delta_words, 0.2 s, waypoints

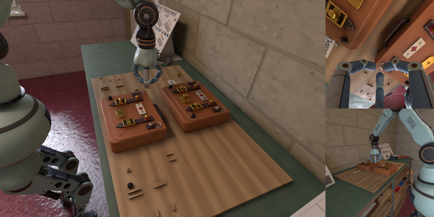R -48 391 629, -1 100 -1, -86 -2 -51, 18, tips 0 -17 133, 15 9 132, -14 9 132. Base. Camera 503, 2 63 78, 100 -3 0

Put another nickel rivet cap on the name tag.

R right 24 down 2 away 26 ccw 18 open 2t500500500i501500501m499501501 B500500500
